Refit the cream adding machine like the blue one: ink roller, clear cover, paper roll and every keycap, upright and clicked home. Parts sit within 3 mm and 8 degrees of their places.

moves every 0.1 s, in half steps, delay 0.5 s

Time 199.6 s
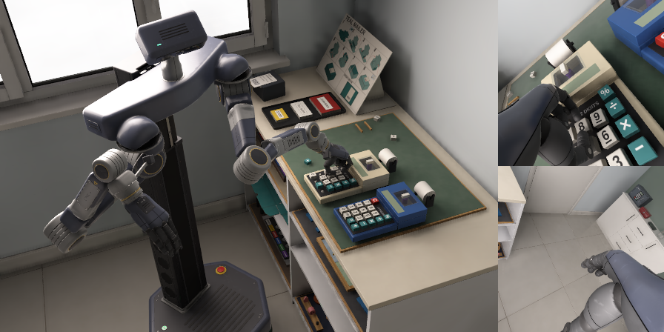C538 R422773524500600500580500440096t515488623i521606624m504606625r487607622l472604602e352781544 L556840661500600500405500468008t517470607i518438608m506455563r490458556l478458551e482775598

L495472514500496500500t500506500m500501506r500501503l501502503
L491466528500490500500r500501507l501502506
L484474553498480500500m500500506l500501504
L477488575498472500500m500500506r500500504l500500502e544492508
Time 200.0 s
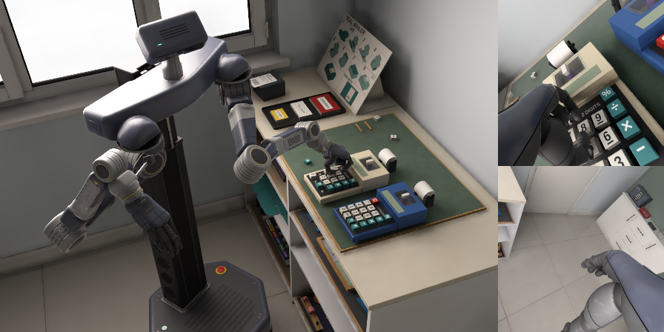C538 R422773524500600500580500440096t515488623i521606624m504606625r487607622l472604602e351781544 L557840661500600500405500468009t517470607i518438608m506455563r490458556l478458551e483774598

L474496591500466500500r500499503l500500502
L470500599500462500500m500500503r500500502
L468502601500460500500r500500502
L468502601500460500500l501500501
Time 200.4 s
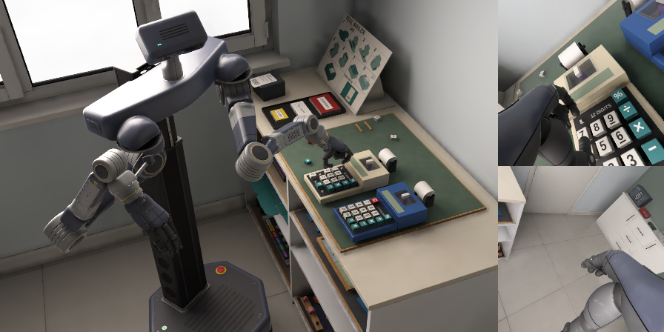C538 R422773524500600500580500440096t515488623i521606624m504606625r487607622l472604602e351781544 L555833665500600500407500463020t517478607i517429608m506456568r490460561l479460556e484771598

L468504601500462500500r500500501e576508543
L468512599500462502500l501500501
L468528599500462502500
L470540597502462500500
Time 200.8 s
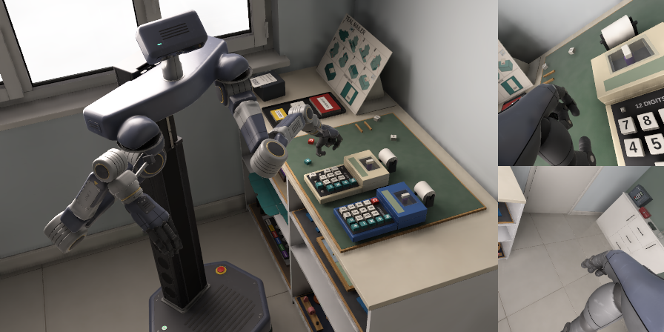C538 R422773524500600500580500440096t515488623i521606624m504606625r487607622l472604602e352781544 L549832685500600499420500440020t517478607i517429608m506456574r490460565l478460558e495772601

L474546583502468500500
L479546563500474500500
L488532541500484500500
L493516520502492500500
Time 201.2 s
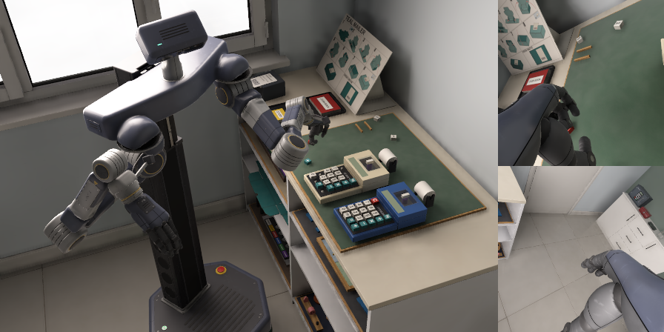C538 R422773524500600500580500440096t515488623i521606624m504606625r487607622l472604602e351781544 L542834706500600499441499419020t517478607i517429608m506456574r490460566l479460559e511774611

L496506508
hold
hold
hold
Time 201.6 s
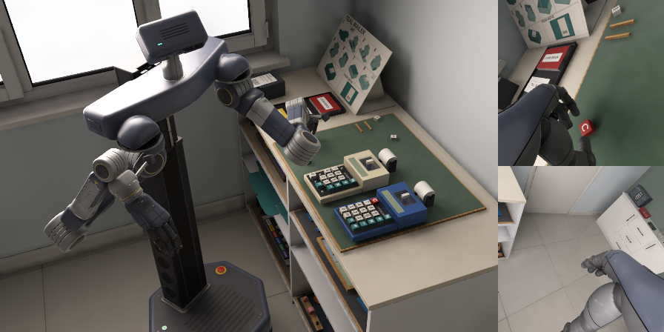C538 R422773524500600500580500440096t515488623i521606624m504606625r487607622l472604602e352781544 L537844722500600499461499408020t517478607i517429608m506456574r490460566l479460559e522780623

hold
L500500500
hold
L500500500
hold
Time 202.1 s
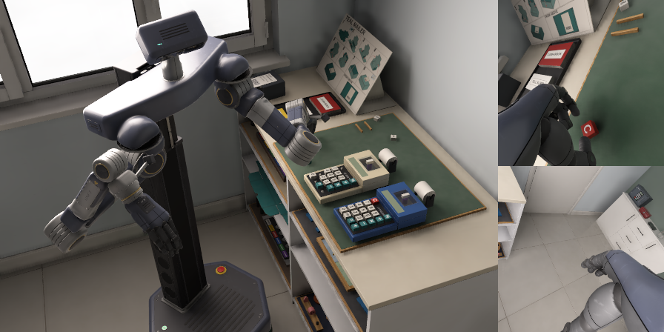C538 R422773524500600500580500440096t515488623i521606624m504606625r487607622l472604602e352781544 L537845724500600500462500407020t517478607i517429608m506456574r490460566l479460559e522782625

hold
L500510500498504500500t500496500i500505500
L500518498498506500500t501495500
L498516500500504500500i501506500e494510500
L500512500i501506499e498504500
Lt500498500i501506500e498502500
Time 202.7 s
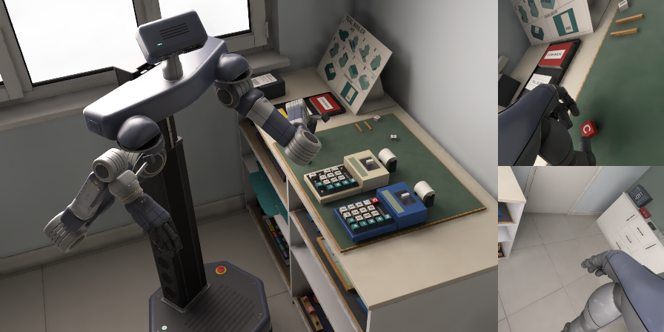C538 R422773524500600500580500440096t515488623i521606624m504606625r487607622l472604602e352781544 L537845724500600500462500407020t517478607i517429608m506456574r490460566l479460559e522782625

Li501505500
L498500502t500497499i500505500
Lt500501499i500501499
Lt500497498i500503498m500500499r500500499l500500499
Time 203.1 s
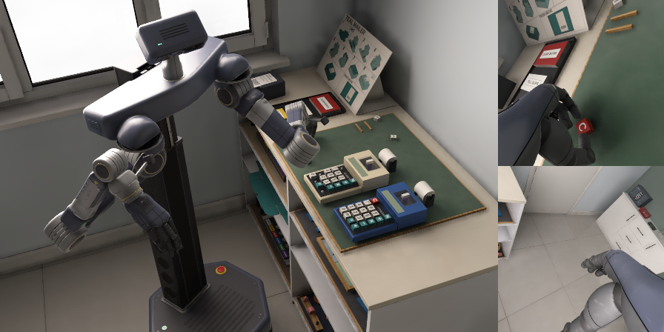C538 R422773524500600500580500440096t515488623i521606624m504606625r487607622l472604602e352781544 L537848723500600500460500409013t517473607i517434608m506456574r490460566l479460559e521784625

Lt500494497i501506496m500500497r500500497l500500497
L500492502t501492497i502508496
L500484500m500500497r500500497
L504468490500496500500t500492496i502510495m500500497r500500497l501499498
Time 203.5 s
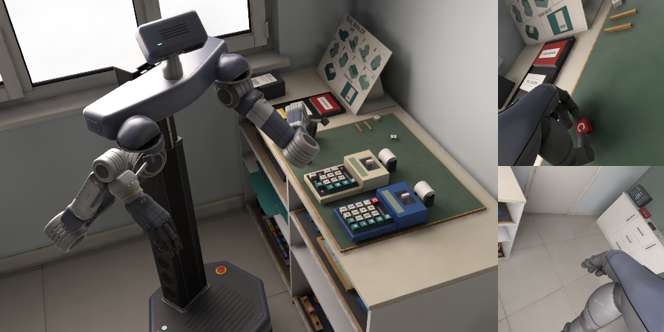C538 R422773524500600500580500440096t515488623i521606624m504606625r487607622l472604602e352781544 L537849723500600500460500409009t517472607i518439608m506456574r490460566l479460559e521784625

L511454476500490500500m500500497l501499498
L520448453500482500500m500500497r500500497l501499498e512390455
L525450437500474500500m500500497r500500497l500500498e506356452
L529464431500472500500e490362456
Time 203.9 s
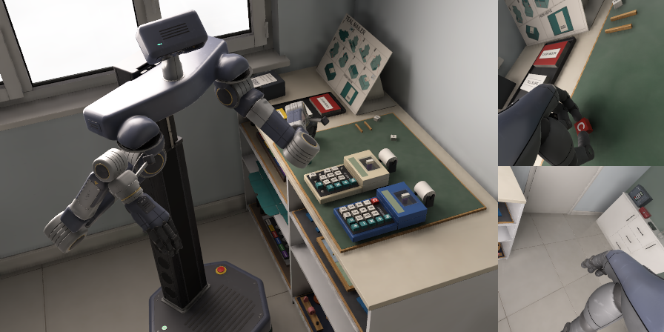C538 R422773524500600500580500440096t515488623i521606624m504606625r487607622l472604602e352781544 L537848723500600500460500409008t518470607i518439608m506456571r490460563l479460557e521784625

L529480433500474500500i501510495m500500497r500499497l500500498e468422461
L531488435498474500500e446494454
L533494431498470500500e432540451
L535498422500466502500m500499498r499499499l500499499e434546459
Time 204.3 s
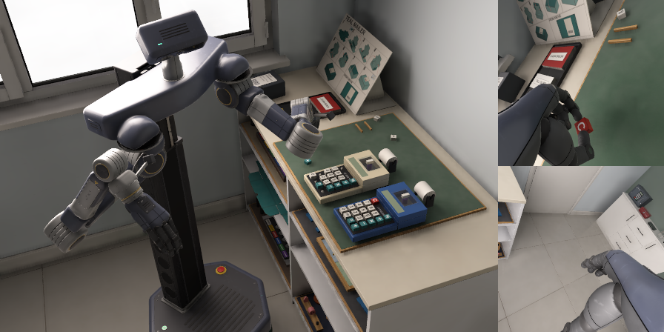C538 R422773524500600500580500440096t515488623i521606624m504606625r487607622l472604602e352781544 L539840717500600500467500406008t518470607i518439608m506456568r490460561l479459555e523770619

L536500414500462502500e449534472
L536500412500460500500e467522485
L534502418500464500500r500499499e486512495
L533506427500468500500e498508500
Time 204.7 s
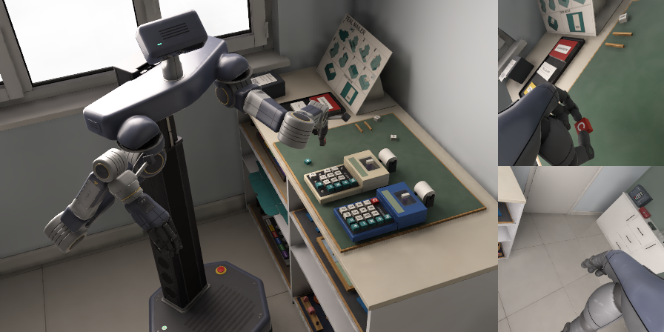C538 R422773524500600500580500440096t515488623i521606624m504606625r487607622l472604602e352781544 L547834700501600499489499401008t518470607i518439608m506456564r490459557l479459552e516753609

L526510447498476500500
L515516467498484500500
L507514486
L502508496498498500500
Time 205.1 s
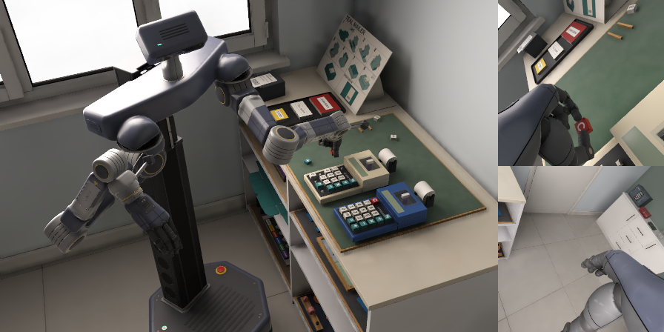C538 R422773524500600500580500440096t515488623i521606624m504606625r487607622l472604602e352781544 L554834683500600500513500401008t518470607i518439608m506455563r490458557l478458551e505761603

hold
L500502502
hold
hold
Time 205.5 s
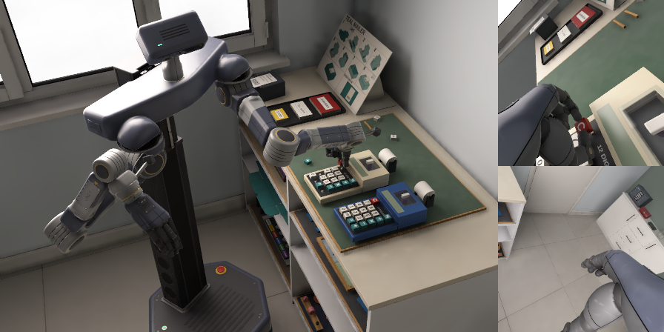C538 R422773524500600500580500440096t515488623i521606624m504606625r487607622l472604602e351781544 L560836671500600500531500405008t518470607i518439608m506455563r490458556l478458551e505763603

L498508504500502500500
L498516504500506500500
L498516502500506500500
L498510502
L500508502
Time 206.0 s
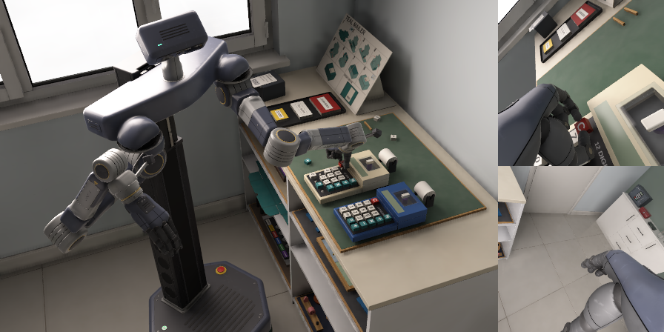C538 R422773524500600500580500440096t515488623i521606624m504606625r487607622l472604602e351781544 L560837670500600500532500405008t518470607i518439608m506455563r490458556l478458551e505764603

L500508502
L498508502
L498506502
hold
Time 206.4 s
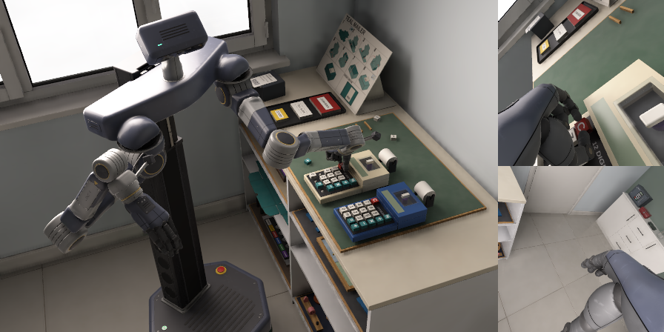C538 R422773524500600500580500440096t515488623i521606624m504606625r487607622l472604602e351781544 L560839670500600500529500404008t518470607i518439608m506455563r490458556l478458551e504765603

hold
Lt499496498i501506498
L500498504t499500500i500501500
L500494502t500502500i500499500
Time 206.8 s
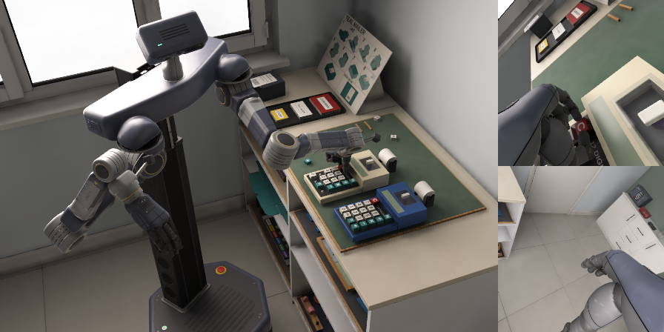C538 R422773524500600500580500440096t515488623i521606624m504606625r487607622l472604602e351781544 L560841670500600500529500404008t518470607i518439608m506455563r490458556l478458551e504766603

L498490502t500503500i500497499
L498486502t500505501i499495499e502486498
L500482504t500507501i499491500m500501503r500501502l500501501
L502472506500502500500t499505499i499493500m500501507r500501504l501503503
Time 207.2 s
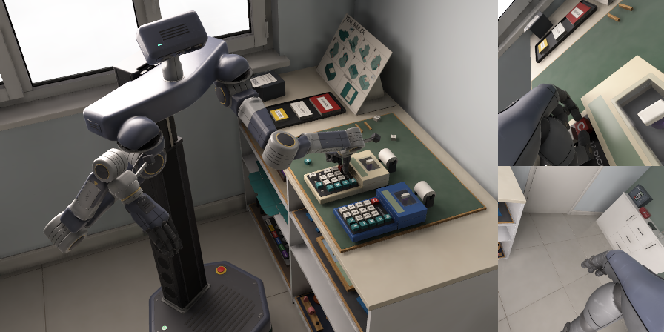C538 R422773524500600500580500440096t515488623i521606624m504606625r487607622l472604602e351781544 L560841670500600500529500404008t518470607i518438608m506455563r490458556l478458551e504767603

L504460510500504500500t499502499m500502507r500503505l500502505
L511452524500508500500t499500499m500500506r500501506l500501503
L520452541500514500500m500500505l500500502e520476507
L533462563500522500500r500499503l501500502e539474518
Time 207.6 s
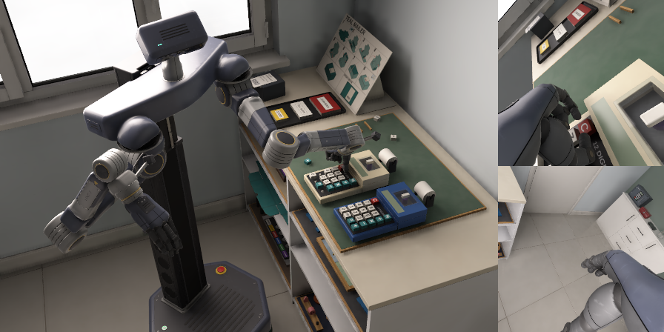C538 R422773524500600500580500440096t515488623i521606624m504606625r487607622l472604602e351781544 L560839670500600500529500404012t518473607i518436608m506455563r490458556l478458551e504765603

L542476580500528500500r500500502e551482530
L546488588500530498500m500500501r500500502e556490538
L548496590500532498500r500500502l500500502e560488545
L548500590500532498500e562488553
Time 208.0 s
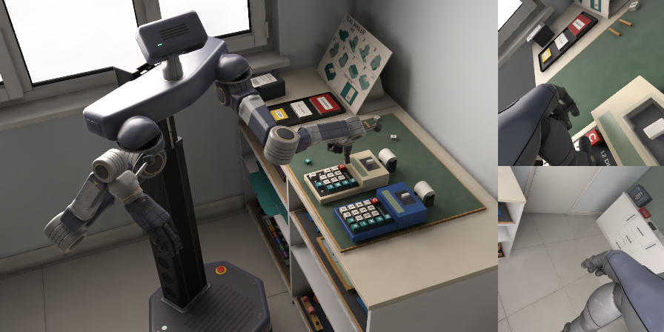C538 R422773524500600500580500440096t515488623i521606624m504606625r487607622l472604602e351781544 L562830673500600500524500403020t517478607i517429608m506457571r490460562l478461556e505761603

L548500590500532500500l500500502e563486561
L548500590500532500500e561482567
L550502588500532498500e557480574
L548502588500532498500e554478580
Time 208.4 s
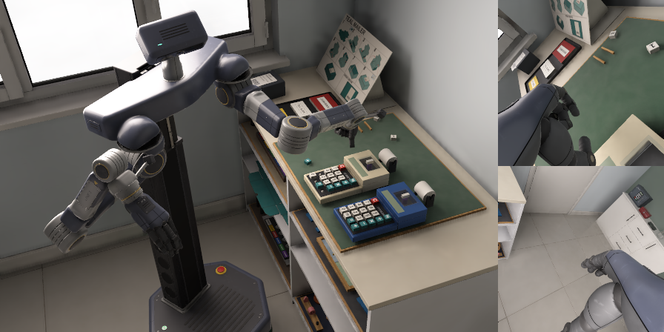C538 R422773524500600500580500440096t515488623i521606624m504606625r487607622l472604602e351781544 L570825688500600500507500400020t517478607i517429608m506457574r490460565l479461557e515757609

L548500590502532498500e550472590
L548500590500532498500
L550502588500534498500
L548512588500534498500
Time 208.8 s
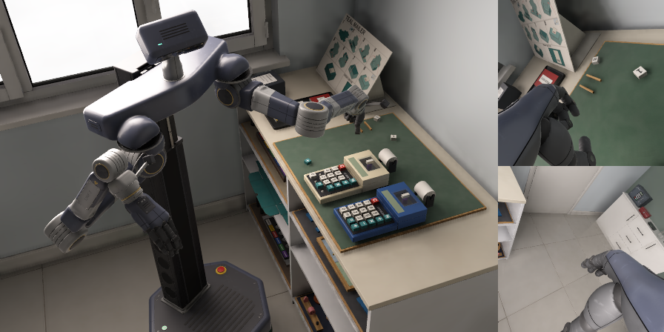C538 R422773524500600500580500440096t515488623i521606624m504606625r487607622l472604602e351781544 L580825707499600499482499402020t517478607i517429608m506457574r490460566l479461559e529753622

L548522588500532498500e521504615
L548536586500532498500e513520622
L546548580500530498500e501538622
L537554564500524498500
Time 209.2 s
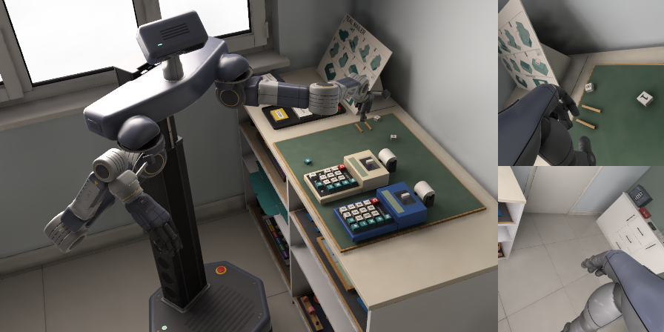C538 R422773524500600500580500440096t515488623i521606624m504606625r487607622l472604602e351781544 L591826727499600500459499409020t517478607i517429608m506457574r490460566l479461560e540748642

L528552547500518496500
L515548523498510496500
L506542508498504498500
L502526500
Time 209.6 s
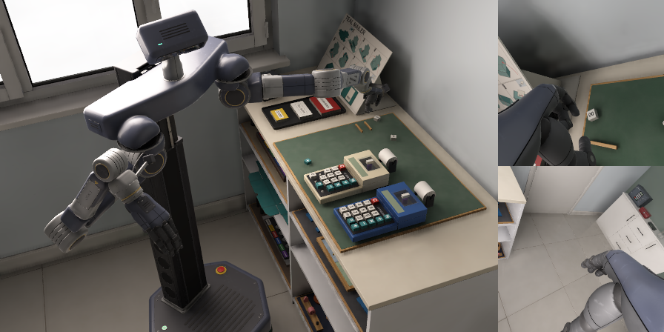C538 R422773524500600500580500440096t515488623i521606624m504606625r487607622l472604602e352781544 L603831748499600500436499423020t517478607i517429608m506457574r490460566l479461560e545749667

L500512498
hold
L498500500
L498500500
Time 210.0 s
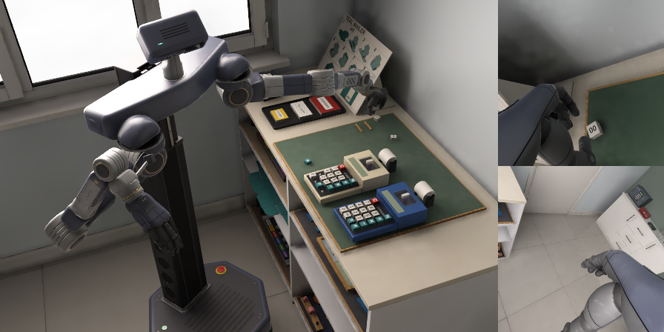C538 R422773524500600500580500440096t515488623i521606624m504606625r487607622l472604602e352781544 L607841757500600500428500431020t517478607i517429608m506457574r490460566l479461560e542759685

hold
hold
hold
hold
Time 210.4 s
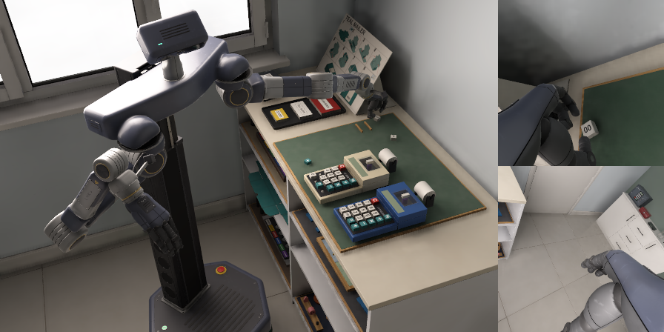C538 R422773524500600500580500440096t515488623i521606624m504606625r487607622l472604602e352781544 L608845757500600499428500431020t517478607i517429608m506457574r490460566l479461560e541763687

L496496498
hold
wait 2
L500508498500502500500t501495500i501505500
L500516496
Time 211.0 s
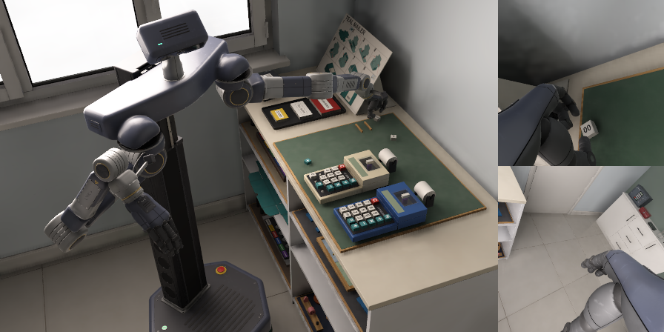C538 R422773524500600500580500440096t515488623i521606624m504606625r487607622l472604602e352781544 L608845757500600499428500431020t517478607i517429608m506457574r490460566l479461560e541763687

L500516498i501505500
L498510500t500498500i500505500
L498504500i500505500
Lt500498500i500505500
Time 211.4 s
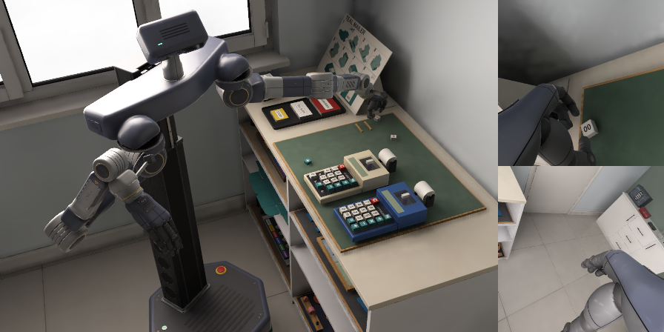C538 R422773524500600500580500440096t515488623i521606624m504606625r487607622l472604602e352781544 L608845757500600499428500431020t517477607i517429608m506457574r490460566l479461560e542763687

Lt500497500i501505500
Lt500496500i501505500
Lt500499499i500502499
L498498500t500497498i500504498m500500498r500500498l500500498
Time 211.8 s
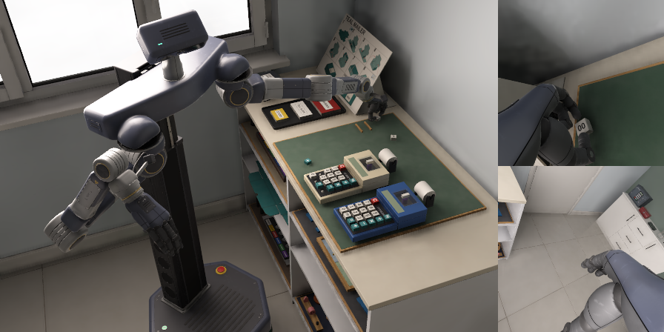C538 R422773524500600500580500440096t515488623i521606624m504606625r487607622l472604602e352781544 L608849756500600499427500432011t517472607i518436608m506457574r490460566l479461560e541765688

L498496500m500500497r500500497
L496488498500498500500t500495498i501506497m500500497l501500497
L489478486500492500500i501507497m500500497r500500497
L481468473500482500500t500494497m500500497r500500497l501499498e518464443
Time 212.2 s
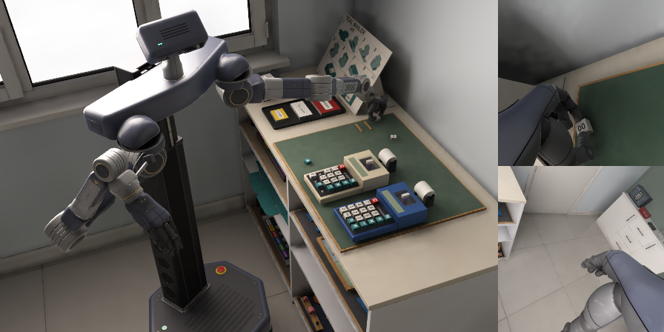C538 R422773524500600500580500440096t515488623i521606624m504606625r487607622l472604602e352781544 L608848756500600499427500432008t517471607i518439609m506457574r490460566l479461560e541765688

L464466450500462500500i502508496m500500497l500499498
L447464426500446500500t501493496m500500497r500500497l500500498
L436462411500434502500t501492496i502509495m500500497l500500498e493506350
L430462405500428502500e476518357
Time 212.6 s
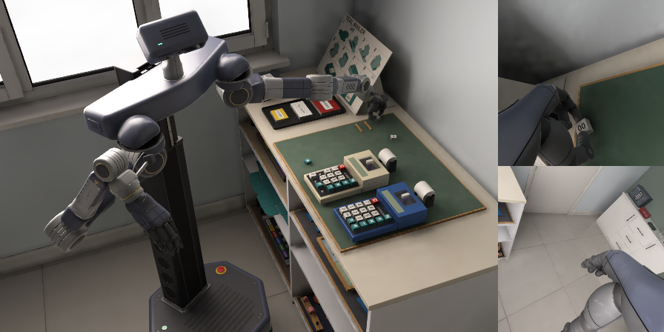C538 R422773524500600500580500440096t515488623i521606624m504606625r487607622l472604602e352781544 L608847756500600499428499431007t518470607i518439609m507457571r490460564l479461557e541765687

L428462405500424502500t500491495i501511494m500499498r500499498l500499498e467522377
L428464405500424502500e462520398
L428470405500424502500m500499498r500499498l500499498e460512414
L428476403500424502500e463504430
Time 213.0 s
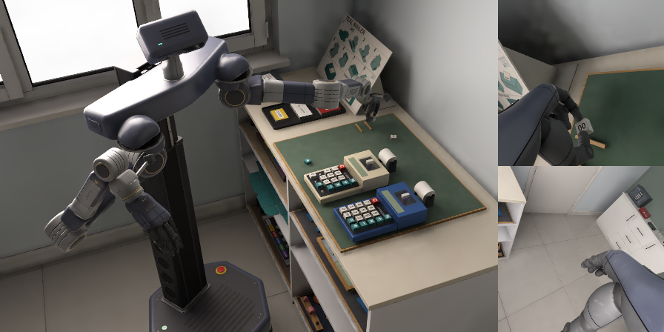C538 R422773524500600500580500440096t515488623i521606624m504606625r487607622l472604602e352781544 L599840743500600499453499412007t518470607i519439609m507457567r490460560l479460555e544759666

L428486403500424502500e468502445
L430494403498424502500m500499499r499499499l500499499e472500457
L428500403498424502500e476496465
L428500403498424502500e479492469
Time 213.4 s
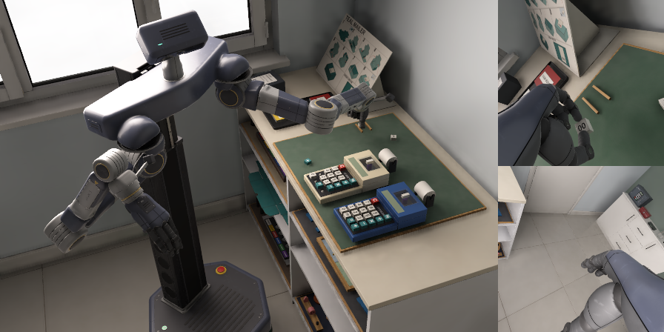C538 R422773524500600500580500440096t515488623i521606624m504606625r487607622l472604602e352781544 L586833725501600499500499400008t518470607i518439609m507456565r490459558l478459553e538762639

L428500403498424504500e479486471
L430500403498424504500e481478473
L430500401498424502500e479478473
L430504403498424502500e475480471
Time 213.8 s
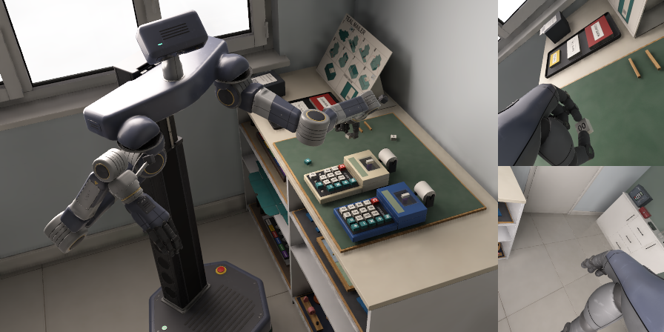C538 R422773524500600500580500440096t515488623i521606624m504606625r487607622l472604602e352781544 L569830701502600500559499419008t518470607i518439609m507455563r490458557l478458551e530763625

L432508405498426502500e473478471
L434514411498430502500e473480473
L447518426498442500500e475484477
L462522446498456500500e481494485
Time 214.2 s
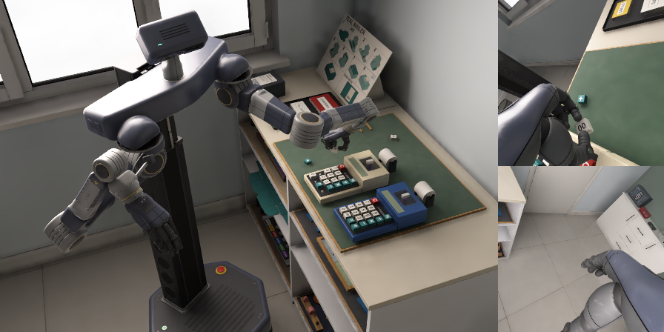C538 R422773524500600500580500440096t515488623i521606624m504606625r487607622l472604602e351781544 L556830682501600500590499457008t518470607i518439609m507454563r490458556l478458551e525760618

L477522469498474502500e494498494
L489518488498488502500e500504500
L498512498e502506502
L500506502
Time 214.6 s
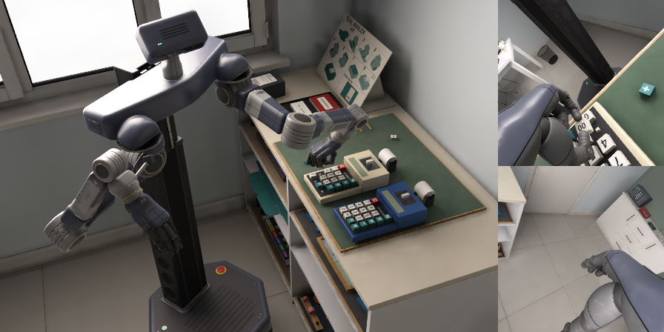C538 R422773524500600500580500440096t515488623i521606624m504606625r487607622l472604602e352781544 L539832659501600500599499515008t518470607i518439609m507454563r490458556l478458551e518755611

hold
hold
hold
hold
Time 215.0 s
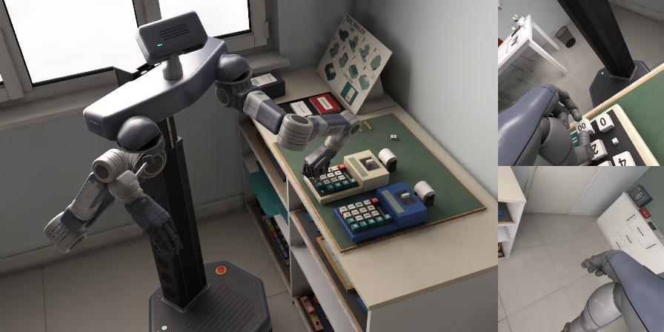C538 R422773524500600500580500440096t515488623i521606624m504606625r487607622l472604602e351781544 L535836653500600500595500532008t518470607i518439609m507454563r490458556l478458551e516755609

hold
L502500504
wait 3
L498508502500502498500
L498514500500504498500
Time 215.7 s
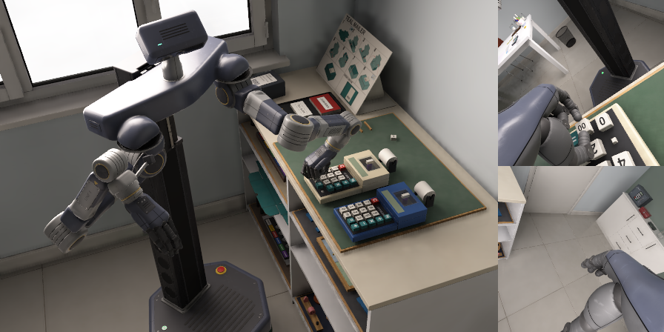C538 R422773524500600500580500440096t515488623i521606624m504606625r487607622l472604602e352781544 L535837653500600500595500532008t518470607i518439609m507454563r490458556l478458551e516755609

L498514500500504500500
L500510500
L500508502
L500506502
L498504502
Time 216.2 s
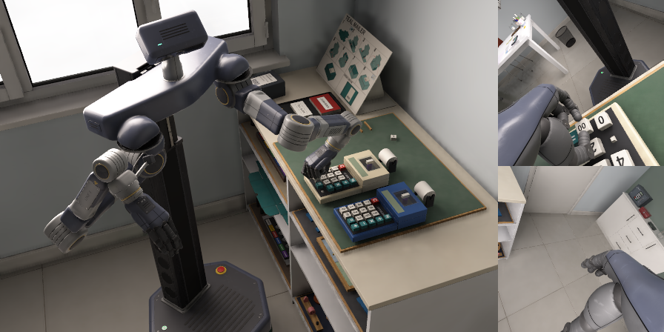C538 R422773524500600500580500440096t515488623i521606624m504606625r487607622l472604602e352781544 L536838653500600500595500531008t518470607i518439609m507454563r490458556l478458551e516756609

L498504502
hold
hold
hold
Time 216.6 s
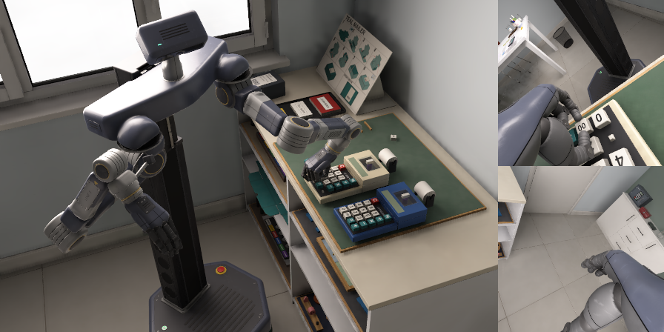C538 R422773524500600500580500440096t515488623i521606624m504606625r487607622l472604602e352781544 L535840653500600500595500530008t518470607i518439609m507454563r490458556l478458551e516757609

hold
hold
Lt499495498i501506497
L500500500t500499500i500501500
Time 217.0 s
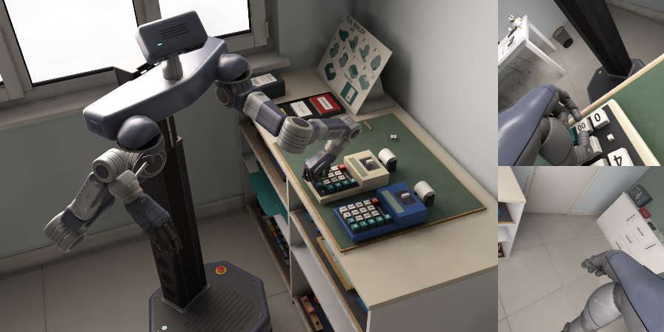C538 R422773524500600500580500440096t515488623i521606624m504606625r487607622l472604602e352781544 L535840653501600500595499530008t518470607i518439609m507454563r490458556l478458551e516758609

L500496500t500502500i500499500
L500492502t500503501i500497500
L498488504t500505500i500495500
L500488504500502500500t499507500i499491499m500501504r500501504l500501501
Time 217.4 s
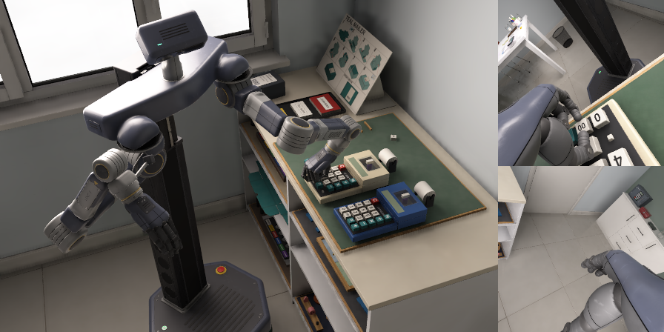C538 R422773524500600500580500440096t515488623i521606624m504606625r487607622l472604602e352781544 L535840653501600500595499530008t518470607i518439609m507454563r490458556l478458551e516758609

L510482510500510500500t499505499m500500506l501502505
L523474521500518500500m500500506r501503505l500502504
L544472538500530500500m500500506r500501505l501502506e525494519
L560478555500544500500m500501505r500500504e533504529
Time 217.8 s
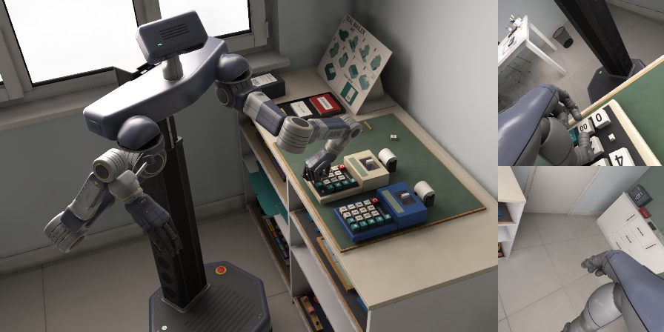C538 R422773524500600500580500440096t515488623i521606624m504606625r487607622l472604602e352781544 L536840653500600500595500530010t518471607i518438609m507454563r490458556l478458551e515757609

L575486565500554500500r500499504l501500504e536518534
L581494571500558500500m500501502r500500502e536522538
L583498574500562500500l500500501e538520542
L585500574500562498500e534520543
